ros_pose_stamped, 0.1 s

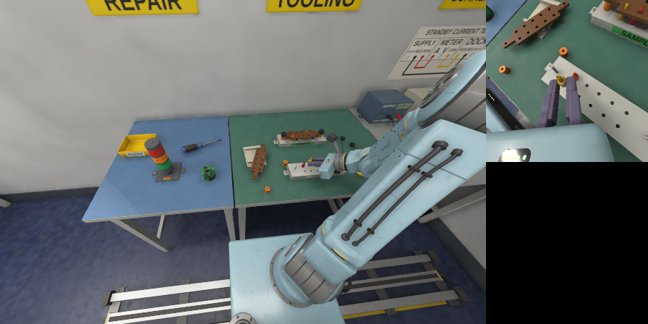R 406 -144 91, 58 58 -57, 71 -70 0, 11. Base. Camera 16 176 586, 64 -6 -77, -10 -100 0
pose: {position: {x: 0.4060, y: -0.1443, z: 0.0908}, orientation: {x: -0.818, y: -0.343, z: -0.427, w: 0.178}}
gripper: {position: 0.0114}
base: {forward: 0.0000, left: 0.0000, turn_left: 0.000}

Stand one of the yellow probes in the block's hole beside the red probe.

pose: {position: {x: 0.4061, y: -0.1434, z: 0.0757}, orientation: {x: -0.816, y: -0.345, z: -0.429, w: 0.179}}
gripper: {position: 0.0019}
base: {forward: -0.0001, left: -0.0002, turn_left: 0.000}
